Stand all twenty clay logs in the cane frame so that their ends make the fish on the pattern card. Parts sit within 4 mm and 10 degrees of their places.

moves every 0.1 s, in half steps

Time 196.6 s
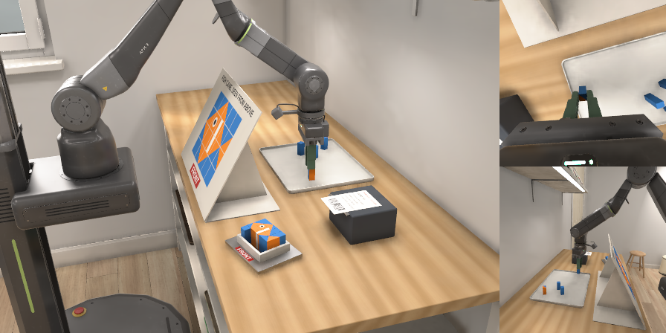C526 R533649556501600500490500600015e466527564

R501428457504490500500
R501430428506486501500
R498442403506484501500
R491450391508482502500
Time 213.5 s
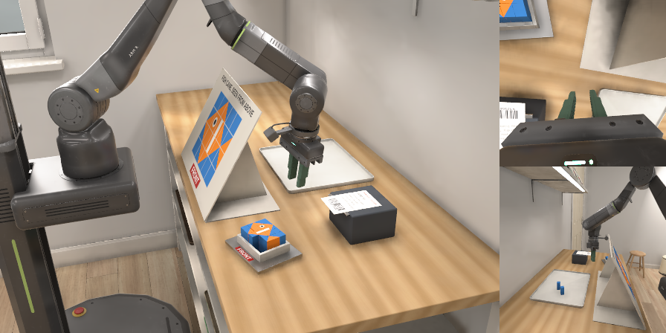C526 R523647530490598517448481583026e464525543

R543500614499500497500
R540500615497500496500
R535500615496502495500
R535500615494502494500
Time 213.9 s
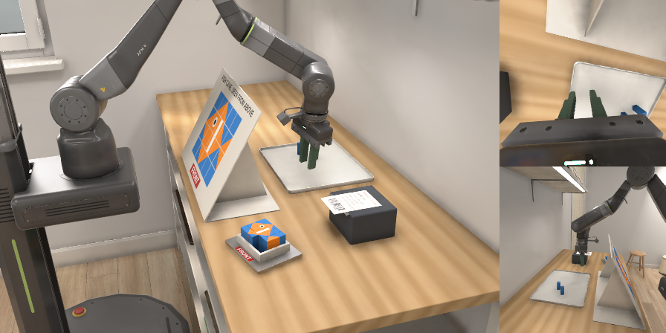C526 R531647555492599514449484584026e467527557

R533500616491504495500
R528500616489504494500
R523500617490504493500
R519500615490502493500
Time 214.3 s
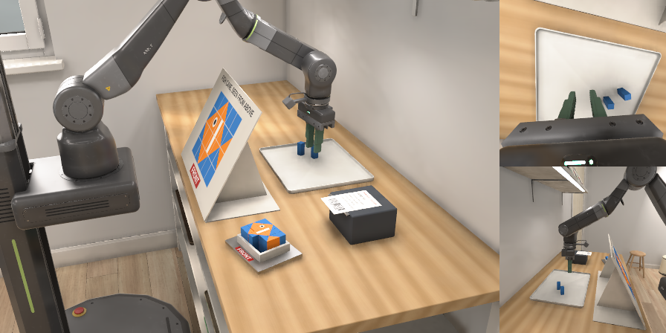C526 R538647581497600506451493587026e467530573

R514500603492502493500
R510500585494502494500
R506500560495502497500
R501500539496502498500
